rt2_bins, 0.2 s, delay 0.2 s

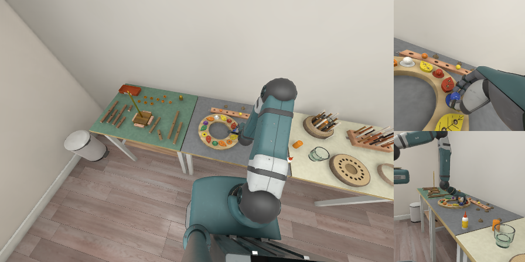R 556 -69 38, 31 19 -93, 85 -50 17, 19, tips 15 29 124, 24 62 126, 6 63 125. Base. Camera 9 178 873, 53 4 -85, 7 -100 0

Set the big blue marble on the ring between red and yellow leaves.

0 128 128 128 128 128 128 179 128 127 128 128 130 128 128 130 128 128 128 128
